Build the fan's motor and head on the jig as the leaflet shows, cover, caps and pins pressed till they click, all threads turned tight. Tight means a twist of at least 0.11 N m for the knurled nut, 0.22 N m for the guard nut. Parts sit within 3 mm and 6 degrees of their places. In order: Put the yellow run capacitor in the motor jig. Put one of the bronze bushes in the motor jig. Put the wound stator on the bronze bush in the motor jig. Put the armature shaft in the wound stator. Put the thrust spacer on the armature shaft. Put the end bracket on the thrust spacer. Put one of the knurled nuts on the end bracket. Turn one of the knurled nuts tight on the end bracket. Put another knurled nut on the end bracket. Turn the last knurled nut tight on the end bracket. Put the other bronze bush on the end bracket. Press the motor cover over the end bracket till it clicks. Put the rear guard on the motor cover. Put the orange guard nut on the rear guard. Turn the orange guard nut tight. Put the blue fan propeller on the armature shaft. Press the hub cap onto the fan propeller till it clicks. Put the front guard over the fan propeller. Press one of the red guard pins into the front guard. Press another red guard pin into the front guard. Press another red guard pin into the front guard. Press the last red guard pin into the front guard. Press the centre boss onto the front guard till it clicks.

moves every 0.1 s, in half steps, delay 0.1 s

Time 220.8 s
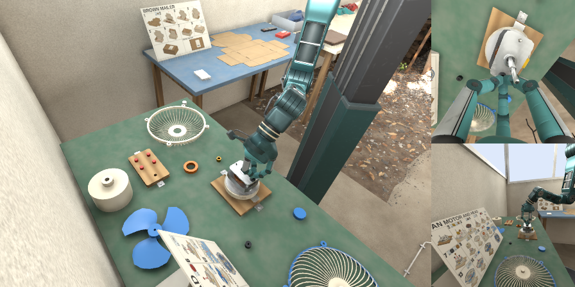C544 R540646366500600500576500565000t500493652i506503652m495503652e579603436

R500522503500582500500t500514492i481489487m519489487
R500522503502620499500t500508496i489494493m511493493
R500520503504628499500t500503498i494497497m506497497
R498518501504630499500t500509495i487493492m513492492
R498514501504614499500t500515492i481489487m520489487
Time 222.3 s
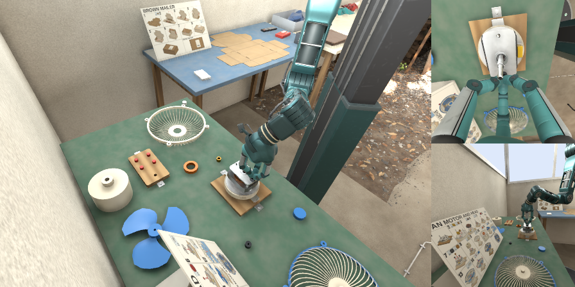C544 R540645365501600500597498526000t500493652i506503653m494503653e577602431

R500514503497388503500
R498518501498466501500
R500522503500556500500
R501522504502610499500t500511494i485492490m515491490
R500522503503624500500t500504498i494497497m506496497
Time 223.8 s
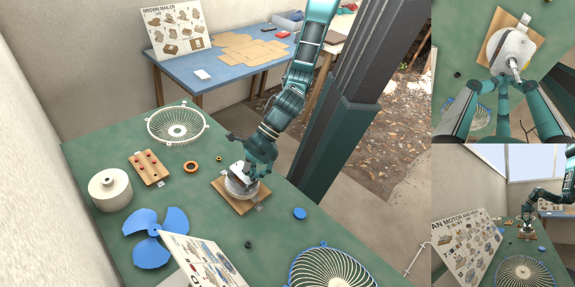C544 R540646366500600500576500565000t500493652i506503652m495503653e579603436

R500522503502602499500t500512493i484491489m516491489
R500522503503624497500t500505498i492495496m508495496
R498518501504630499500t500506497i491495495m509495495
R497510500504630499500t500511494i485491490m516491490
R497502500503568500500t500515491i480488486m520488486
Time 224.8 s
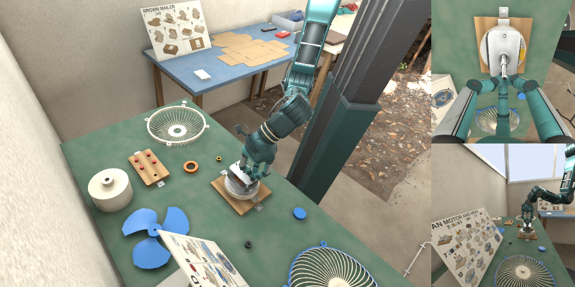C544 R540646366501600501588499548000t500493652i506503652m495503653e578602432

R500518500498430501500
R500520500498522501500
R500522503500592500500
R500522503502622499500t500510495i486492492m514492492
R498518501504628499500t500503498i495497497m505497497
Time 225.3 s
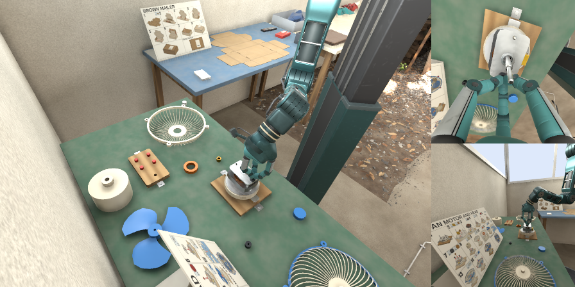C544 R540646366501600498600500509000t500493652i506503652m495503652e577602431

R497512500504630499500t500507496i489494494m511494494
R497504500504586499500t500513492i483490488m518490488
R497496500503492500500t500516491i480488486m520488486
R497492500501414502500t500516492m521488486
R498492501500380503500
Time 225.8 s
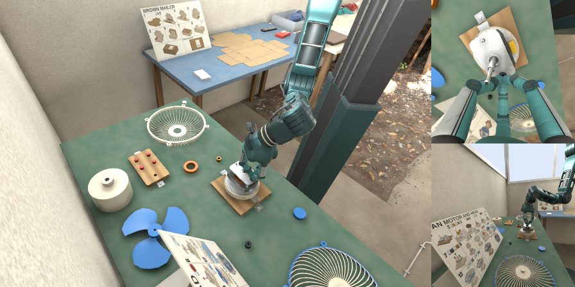C544 R540646365501600500600499490000t500493652i506503652m494503653e576601426

R500498503498374501500
R500508503498378501500t500515491
R498516501498414501500m521488485
R498518501498502501500
R501522504500582500500t500510494i485491491m515491490
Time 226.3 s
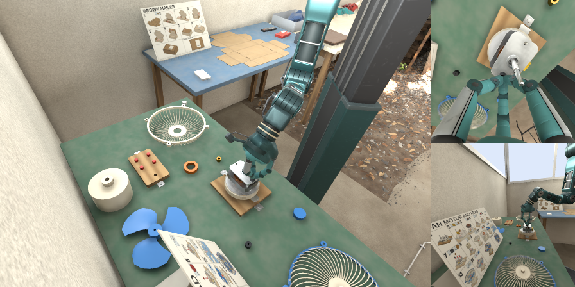C544 R540646366501600499580500560000t500493652i506503652m495503653e579603436

R500522503503620500500t500505498i491495496m509495496
R500520503504628499500t500511494i485491491m515491491
R498518501504630499500t500516491i480488486m521488486
R498514501504616499500
R497514503503570500500
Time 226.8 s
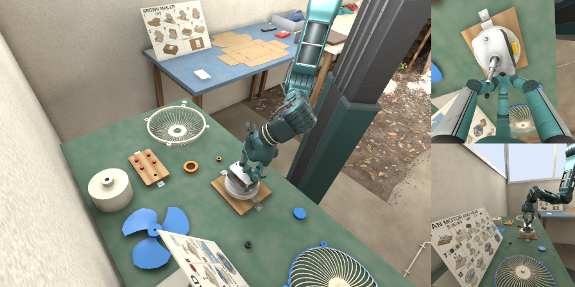C544 R540646365500600499592499461000t500493652i506503652m495503652e575600421

R498514504503528500500
hold
hold
R497502503503452500500
R496494501503402500500
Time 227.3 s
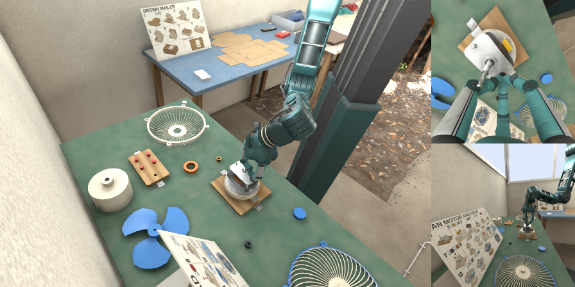C544 R540646366501600500596499472000t500493652i506503652m495503653e575600421

R497492500501376502500
R498494501498376501500m521488485
R501504504498378501500
R500512503498390501500
R498518501498466501500
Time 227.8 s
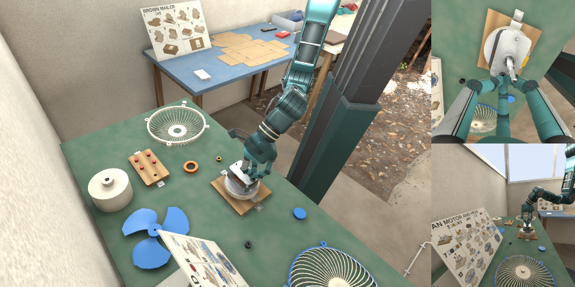C544 R540646366501600500578499562000t500493652i506503652m495503653e578603436

R500522503500554500500
R500522503503608500500t500510495i486492491m514492491
R500522503503626500500t500506497i491495495m509495495
R498516501503630500500
R497508500504626499500t500507497i490494495m511494495
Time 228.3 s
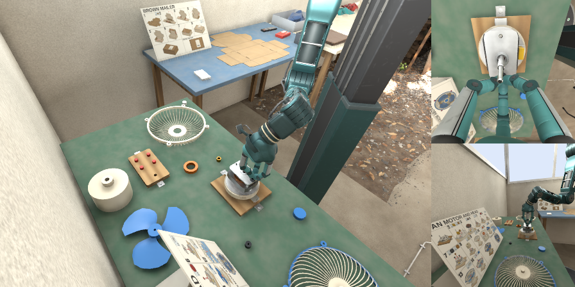C544 R540646366500600498599500489000t500493652i506503652m494503652e576601426

R497500500504550499500t500508496i488493494m512493494
R497494500503454500500t500509496i487493493m513493493
R497492500500392500500t500511494i486492491m514492491
R498494501498376501500i485491490m516491490
R500502503498376501500t500512493i484491489m517490489
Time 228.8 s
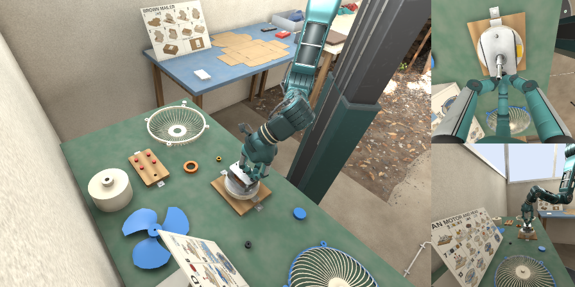C544 R540645366501600500594499533000t500493653i506503653m494503653e577602430

R500512503498382501500t500513493i483490489m518490488
R498518501497448503500i482489488m519489487
R500520503498540501500t500514492i481489487m519489487
R501524504502602499500t500511494i484491490m516491490
R500522503503626497500t500504498i493496496m507496496
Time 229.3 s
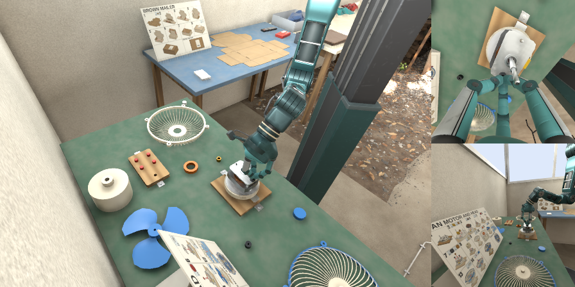C544 R540646366501600498593500537000t500493652i506503653m495503653e578602433

R500518503504630499500t500503498i495497497m505497497
R498512501504630499500t500506497i492495495m509495495
R497502500504568502500t500512494i485491490m516491490
R497494500504472502500t500516491i480488486m520488486
R497492500501402502500
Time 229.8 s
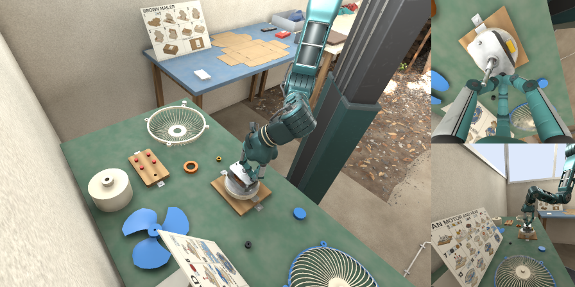C544 R540646365501600500597499475000t500493652i506503652m494503653e575601423

R500492503500378500500m521488485
R500500503498376501500
R500510503498378501500
R498518501498432501500
R498520501498522501500
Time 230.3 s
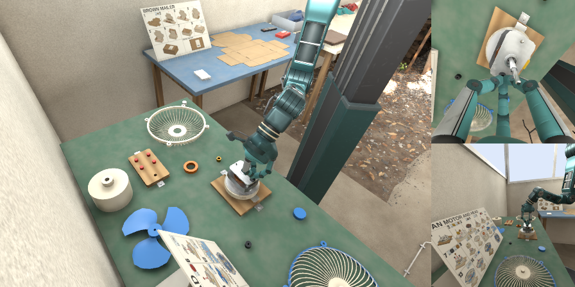C544 R540646366501600500576500565000t500493652i506503652m494503652e579603436

R500522503500592500500t500513493i482490488m518490488
R500522503502620499500t500510494i486492491m515492491
R498518501504628499500t500515491i480488486m521488486
R497512500504630499500
R497504500504586499500
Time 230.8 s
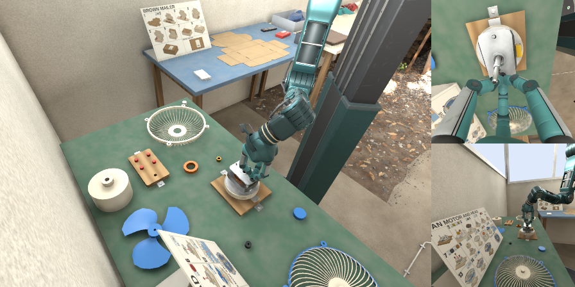C544 R540646366501600498597499476000t500493652i506503652m495503652e576601424

R496496501503492500500
R496492501501414502500
R498492501500380503500
R500498503500376503500
R500508503498378501500
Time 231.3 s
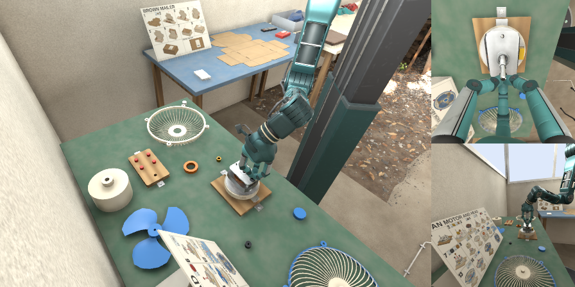C544 R540645366501600500594499534000t500493652i506503652m494503653e578602432

R498516501498414501500
R500518500498502501500
R500522503502580499500t500510494i485491490m515491490
R500522503502618499500t500504499i494496497m506496497
R500520503504630499500t500502499i495497498m505497498
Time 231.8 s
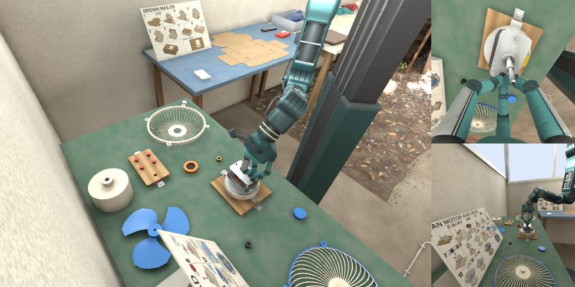C544 R540646366501600498597500525000t500493652i506503652m495503652e578602432

R498518501504632499500t500506497i491495495m509495495
R498514501504616499500t500512493i484491489m516491489
R497514503503570500500t500515491i480488486m520488486
R497514503504528502500
hold
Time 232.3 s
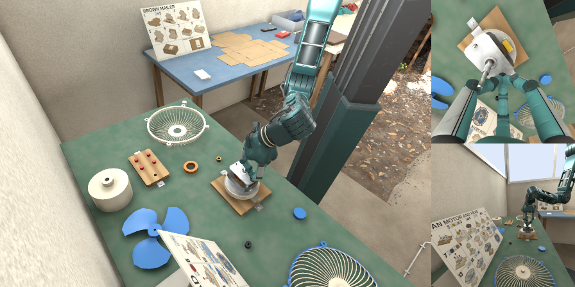C544 R540646366500600499587499451000t500493652i506503652m494503652e574600420

Rt500515492m521488486
R497510503502488499500
R496500501502442499500
R496492501501400502500
R497492500500378503500
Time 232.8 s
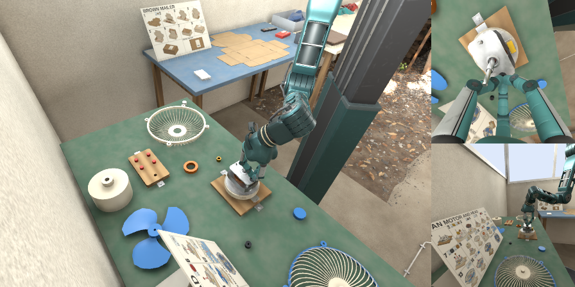C544 R540646365501600500599499486000t500493652i506503652m494503653e576601425

R500496503498374501500
R500506503498376501500
R498514501498402501500
R500518500498486501500
R501522504500568500500
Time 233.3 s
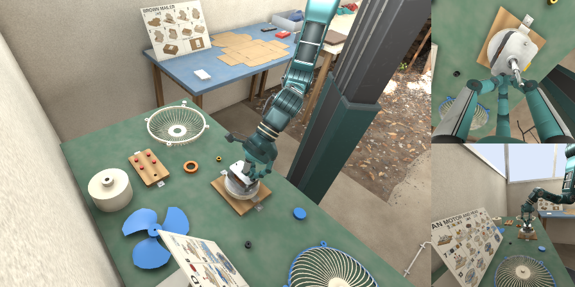C544 R540646366501600499578500562000t500493652i506503652m495503653e579603436

R501522504503614500500t500512493i483490489m517490489
R500520503504628499500t500506497i491495495m509495495
R498514501504630499500t500510494i486492491m514492491
R497508500503614500500t500515491i480488486m520488486
R497500500503530500500
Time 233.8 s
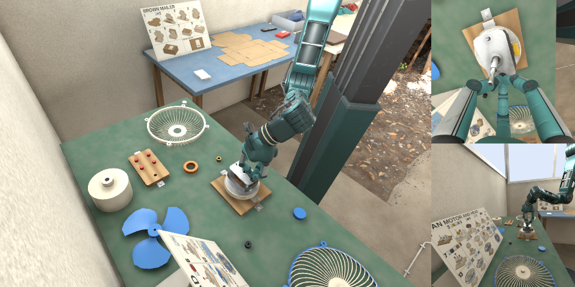C544 R540646366501600499594499466000t500493652i506503652m495503652e575600422

R497492500503438500500
R497492500501388502500
R500496503498378501500t500515492
R501506504498376501500
R500512503498388501500
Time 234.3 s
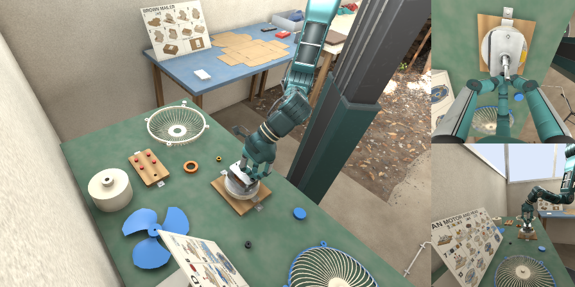C544 R540646366501600500583499555000t500493652i506503652m494503653e578603434

R498516501498466501500
R500520503500556500500t500513493i482490488m518490488
R500522503502610499500t500506496i491495494m510494494
R500522503503626500500t500508496i488493493m512493493
R498516501504630499500t500514492i481489487m519489487
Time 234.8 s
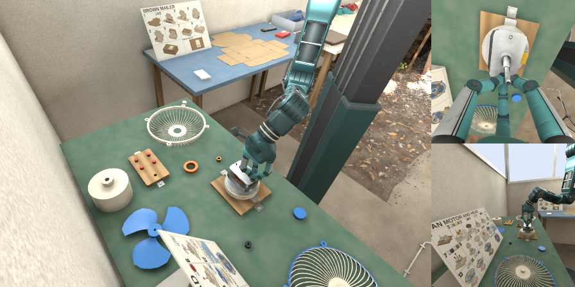C544 R540646366501600498599500511000t500493652i506503652m494503652e577602430

R497508500504624499500t500515491i480488486m520488486
R496500498503550500500m521488486
R496492498501454502500
R498490501501392502500t500515492
R499494506501378502500
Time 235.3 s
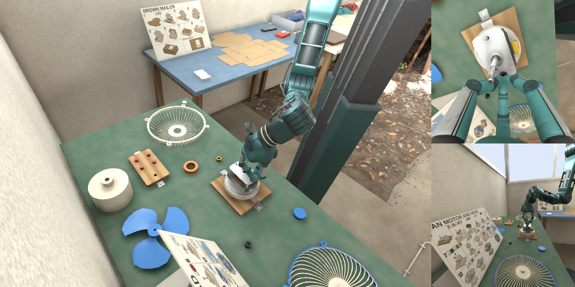C544 R540646365501600500600499500000t500493652i506503652m495503653e576602427

R501504504498378501500
R498512501498382501500
R498518501498446501500
R500520503498540501500
R500522503500602500500t500512493i484491489m516490489
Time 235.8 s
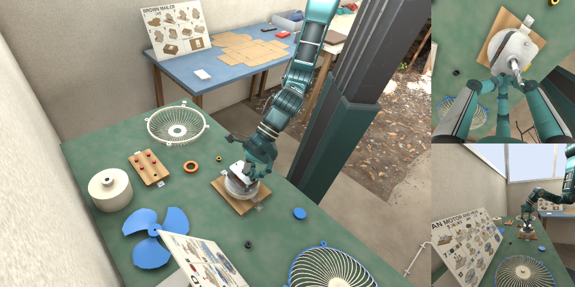C544 R540646366500600499584500555000t500493652i506503652m495503652e579603435

R500522503504624499500t500512494i484491490m516491490
R498516501504630499500t500515491i479488486m520488486
R497510500504630499500
R496502501503568500500
R496494501503470500500
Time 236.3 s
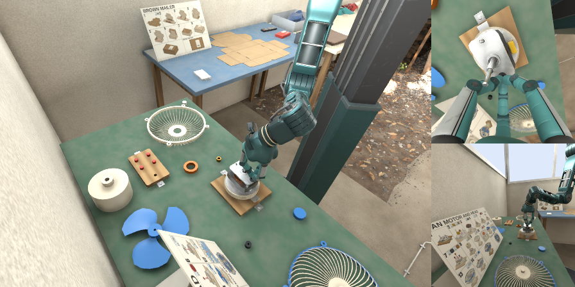C544 R540646365501600499594499467000t500493652i506503653m494503653e575600422

R497492500501402502500
R498492501500378503500
R500500503498376501500
R500510503498378501500
R498518501498430501500
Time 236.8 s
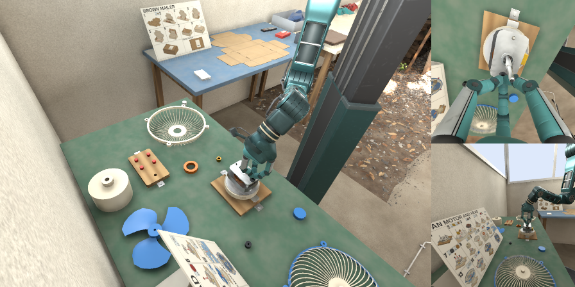C544 R540646366501600501582499558000t500493652i506503653m494503653e578603435

R500520503498522501500
R501522504502594499500t500509495i487492492m514492492
R500522503502622499500t500503498i495497497m505497497
R500520503504628499500
R498516501504630499500t500505497i493496496m507496496
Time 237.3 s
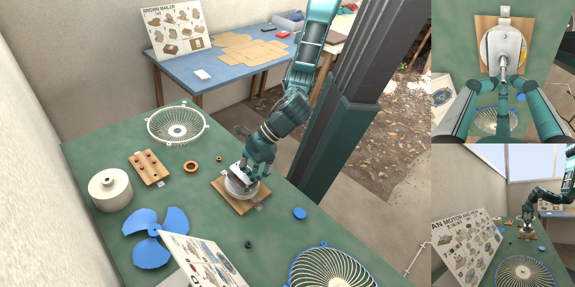C544 R540647366501600498600499498000t500492652i506503652m494503652e577602428

R498514501504608499500t500511495i486492492m515492492
R497512503503562500500t500516492i480489487m520488487
hold
Ri480488486m521488486
hold
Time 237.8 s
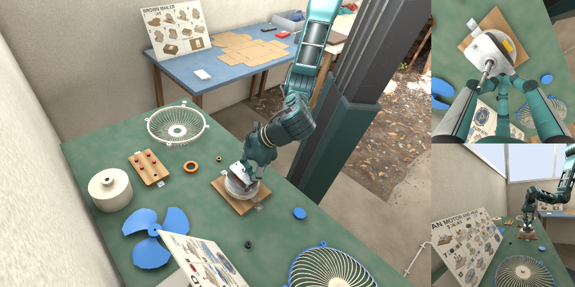C544 R540646366500600499587499451000t500493652i506503652m494503652e574600420

R497508503503480500500
R497498500503432500500
R497492500501394502500
R498492501500378503500
R500498503498376501500
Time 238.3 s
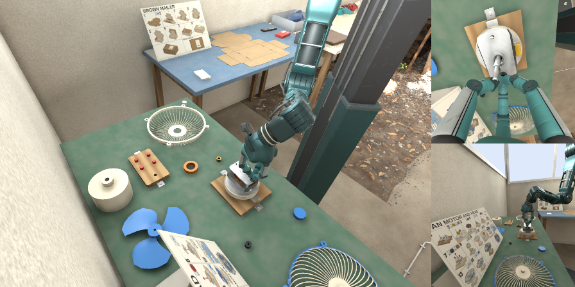C544 R540646365501600500599499512000t500493652i506503652m494503653e577602429

R500508503498376501500
R498516501498414501500
R500518503498504501500
R501522504500580500500t500514492i481489487m520489487
R500522503502618499500t500512494i483490490m517490490
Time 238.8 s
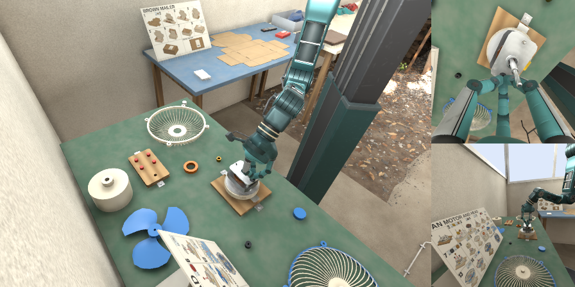C544 R540646366500600498590500544000t500493652i506503652m495503652e578602434

R498520501504628499500t500515491i480488486m520488486
R497514500504632499500
R496506498504602499500
R496498498503510500500
R496492498501426502500
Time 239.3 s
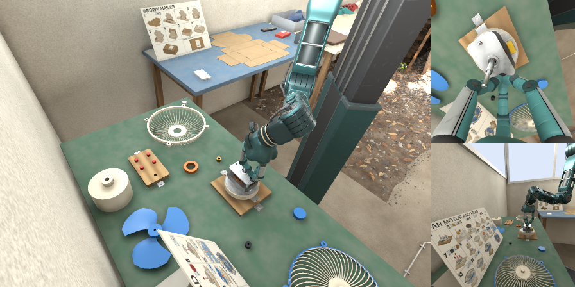C544 R539646365501600500597499477000t500493652i506503652m494503653e575601422

R498492501501384502500
R501496504498376501500
R501506504498376501500
R498514501498400501500
R500518500498484501500
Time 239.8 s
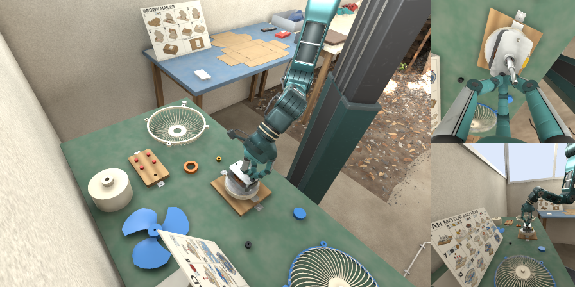C544 R540646366501600500577499564000t500493652i506503652m495503653e579603436

R501522502500568500500
R501522502502614499500t500509495i487493492m513493492
R501520502503628497500t500507496i489494494m511494494
R500518500504630499500t500513493i483490489m517490489
R499514498504622499500t500515491i480489486m520488486
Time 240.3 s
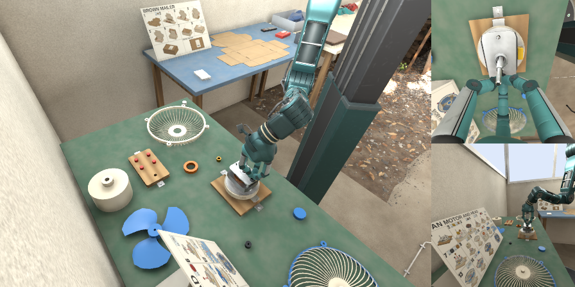C544 R540647366501600498599499484000t500493652i506503652m495503652e576601425

R497514500504580502500t500516491i480488486
R498514501503536500500t500515492i481489487m520489487
Ri480488486m520488486
hold
R498512501503494500500i480489487
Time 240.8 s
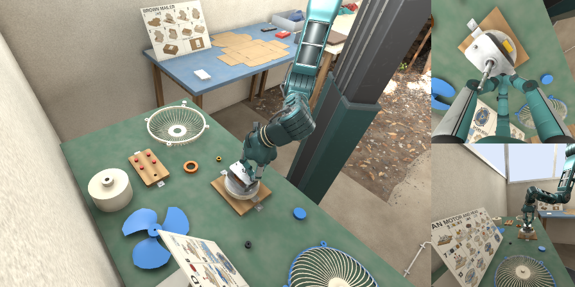C544 R540647366500600499587499451000t500493652i506503652m495503652e574600420

R497504500503456500500t500508494i487493491m513493491
R497496500501414502500t500496498i501501497m499501497
R497496500500390500500t500487500i511506500m489507500
R498500501498384501500i512507500m488507500
R500508503498384501500i510506502
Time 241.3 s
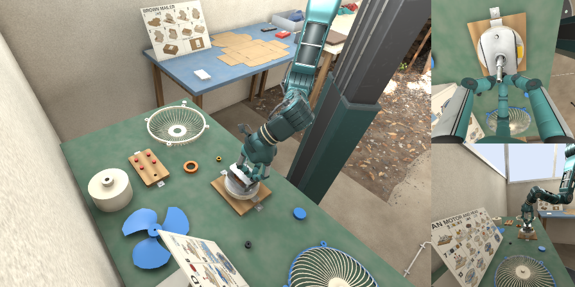C544 R540647366501600500595499531018t500481652i515509652m485508652e577602430

R498514501498392501500t500496501m495503501
R499514498498430501500
R499512498498472501500
hold
hold
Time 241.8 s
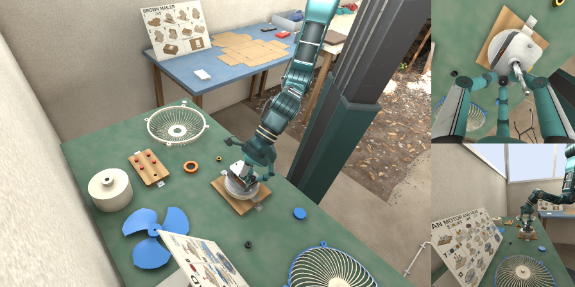C544 R539649366501600500574500567025t500479653i518510653m482510652e579603437

hold
hold
R502500499
hold
hold
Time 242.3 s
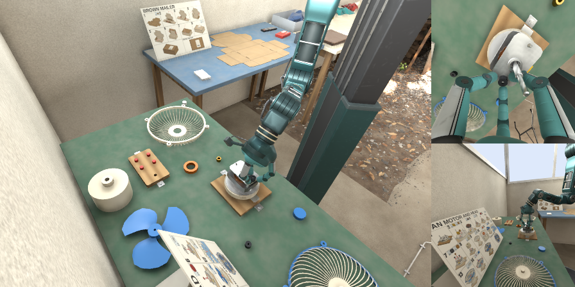C544 R540649365500600500575500567025t500479653i518510653m482510652e579603437

hold
R501500502t500505500i495497500m504498500
hold
Rt500505500m504498500
Rt500503500i495497500m504497500
Rt500500499i499499500m504497500
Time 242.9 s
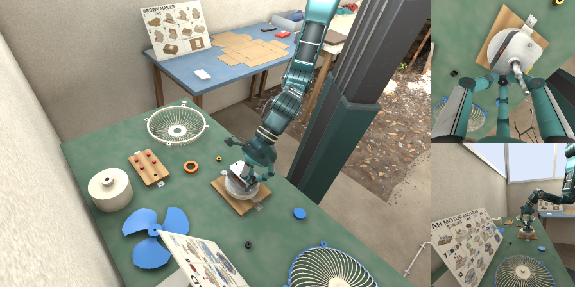C544 R540649366500600500575500567016t500483653i513508653m486508653e579603437

Rt500507497i492496496m507496496
Rt500517491i480488486m520489487
Rt500526485i470483476m529483477
R500500500500522500500t500520489i476486482m524486483
R503500500500562500500i476486483
R504500499501594502500m524486482
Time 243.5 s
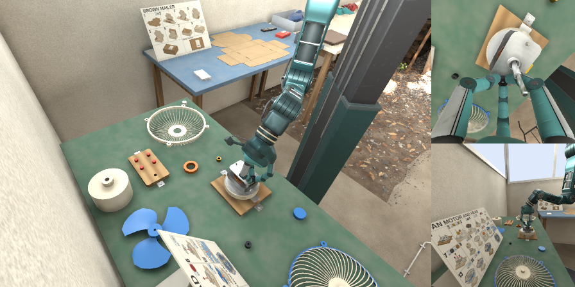C544 R540649366501600500586499552012t500485652i512507652m487507652e578603435

R502500499501608502500t500521488i474485481m526485480
R502500499500608500500t500524486i472483478m529483477
R502498499500610500500t500526484i469482474m531482474
R500498497501586502500m532481473
R500500500500474500500t500527483 B500500500
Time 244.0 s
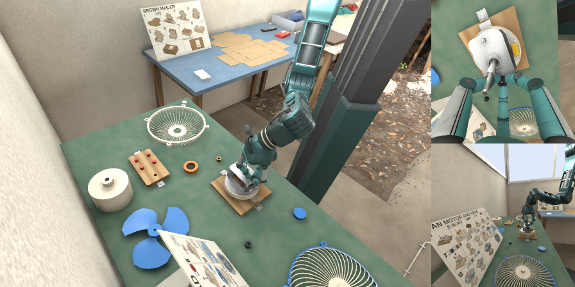C544 R540649366500600500594500465011t500485652i511506651m488507651e575601422

R498500501m531482474
Rm529483476
Ri470482475m531482475
hold
Rt500519490i479488485m522487485
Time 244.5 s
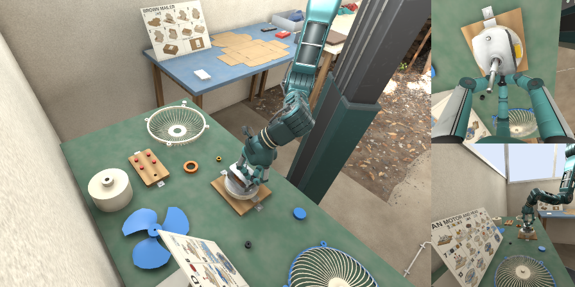C544 R540649366500600500599500489011t500485652i511506651m488507651e576601427

Rt500505498i494497497m506497497
Rt500499500i501500500m499500500
Rt500499500m499501500
Rt500498500i501501500m499501500
Rt500498499i501501499m499501499
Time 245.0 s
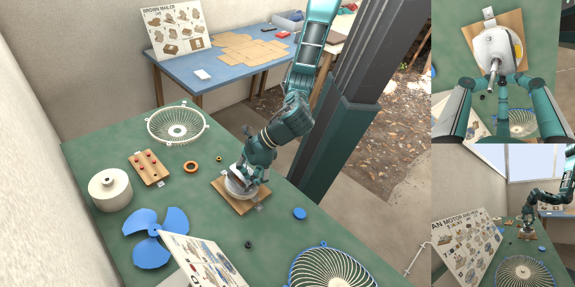C544 R540649366500600499599500489016t500483652i513508652m485508652e576601427

Rt500497499i502501499m498501499
Rt500498500
R500500500500486500500t500499500
R500500500500444500500i502501501m499501501
R500500500503404500500i502501501
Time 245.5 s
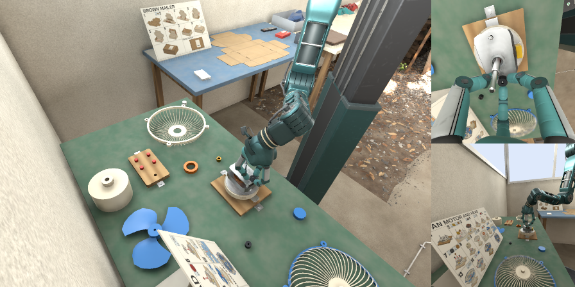C544 R540650365501600500600499505021t500480652i515509651m484509651e577602429

R501498502501384502500t500499501i502501501m499501501
R500498500498396501500i502501501
R497498500498438501500
R497500500498478501500
hold
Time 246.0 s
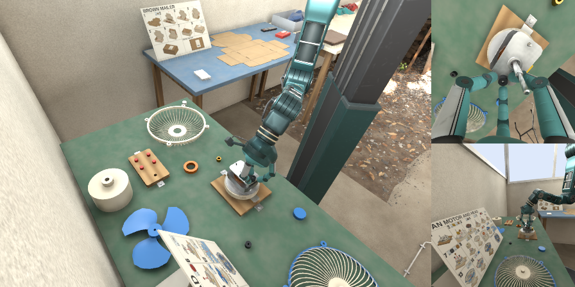C544 R540649366500600500574500567024t500479653i517510652m483510652e579603437

hold
Rt500504500i497498500m503498500
Rt500506500i496497500
Rm504498500
Rt500506500i495497500m504498500
